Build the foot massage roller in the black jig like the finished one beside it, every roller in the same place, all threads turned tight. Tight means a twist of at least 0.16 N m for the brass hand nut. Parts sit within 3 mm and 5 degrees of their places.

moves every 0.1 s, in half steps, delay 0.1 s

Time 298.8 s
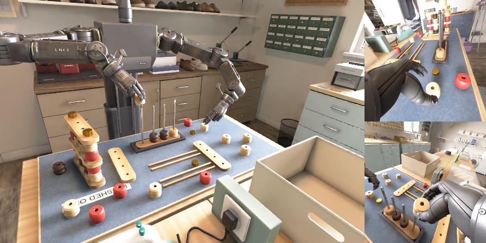C527 R464569439538587531566498425030t511516604i519559606m504559605r491536547l482535543e358532430 L538611481454587519539500592058t513496604i519425605m505426605r492466555l482467550e554551562

hold
hold
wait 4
R496500502 L496498500
R495500501
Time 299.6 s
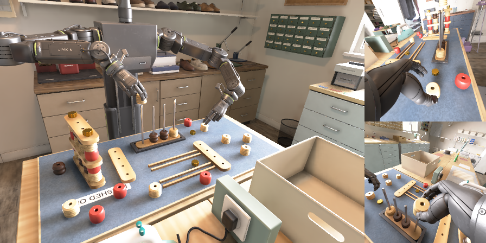C527 R465569439538587531565498424030t511516604i519559606m504559605r491536547l482535543e358532430 L538611481454587519539500592058t513496604i519425605m505426605r492466555l482467550e554551562

hold
R497500501
hold
hold
R499502502t505531489 L495516501t500495500i501503500m500504500
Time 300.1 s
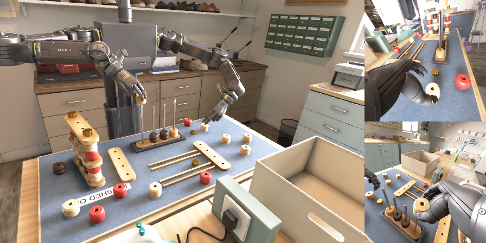C527 R464570439538587531565498424030t511516604i519559606m504559605r491536547l482535543e357532430 L537611481454587519539500592058t513496604i519425605m505426605r492466555l482467550e554551562

R500506504502498501500 L491532504t500493500i501504500m500505500e498510487
R500508504 L490544505i500504500m500505500
R498512503 L490544505t500494500i500505500m500505500
R497516501 L491536504i500505500m500505500
